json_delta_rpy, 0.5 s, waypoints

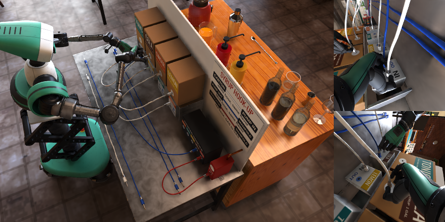R 635 3 985, 83 -10 -56, 1 99 -16, 15, tips 17 26 106, 17 68 108, 6 43 73, -10 41 64, -22 40 57. L 633 188 854, 83 1 -56, 0 100 2, 15, tips 18 -26 106, 17 -68 108, 6 -44 73, -10 -40 64, -21 -39 58. Base. Camera 286 -1159 2192, 22 51 -83, 92 -40 0

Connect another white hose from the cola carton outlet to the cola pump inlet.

{"right": {"position": {"x": -2.9, "y": 1.0, "z": 0.3}, "rotation": {"roll": -1.2, "pitch": -1.4, "yaw": 0.4}, "grip": 0.16, "thumb": {"thumb_x": -0.1, "thumb_y": 0.2, "thumb_z": 0.0}, "index": {"index_x": 0.0, "index_y": -0.4, "index_z": -0.1}, "middle": {"middle_x": 0.0, "middle_y": 0.1, "middle_z": 0.4}, "ring": {"ring_x": 0.4, "ring_y": 0.0, "ring_z": 1.7}, "little": {"little_x": -0.1, "little_y": -0.3, "little_z": 2.4}}, "left": {"position": {"x": -3.3, "y": 0.5, "z": -0.4}, "rotation": {"roll": 1.4, "pitch": -1.6, "yaw": 0.2}, "thumb": {"thumb_x": -0.2, "thumb_y": -0.2, "thumb_z": 0.2}, "index": {"index_x": -0.3, "index_y": -0.7, "index_z": 0.0}, "middle": {"middle_x": 0.0, "middle_y": 0.8, "middle_z": 1.4}, "ring": {"ring_x": 0.0, "ring_y": -0.1, "ring_z": 1.1}, "little": {"little_x": 0.3, "little_y": -0.1, "little_z": 0.7}}}
